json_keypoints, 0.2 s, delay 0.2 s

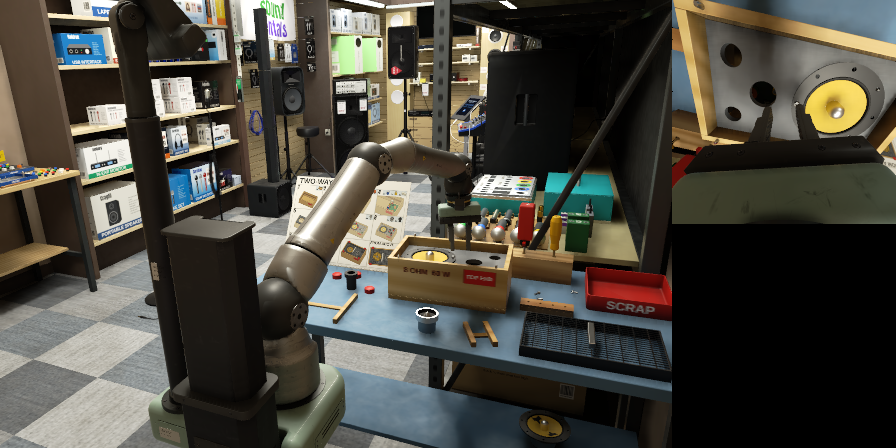R 680 -217 142, 1 -6 -100, -30 95 -6, 33. Base. Camera -688 -463 655, 86 40 -31, 40 -91 -4
{"arm": {"points": [679.0, -209.9, 261.3, 688.2, -242.6, 143.2, 672.0, -192.1, 139.9]}, "base": [0.0, 0.0, 0.000]}

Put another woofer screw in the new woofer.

{"arm": {"points": [663.7, -304.2, 271.3, 683.8, -334.2, 153.5, 677.2, -278.6, 151.5]}, "base": [0.0, 0.3, 0.000]}
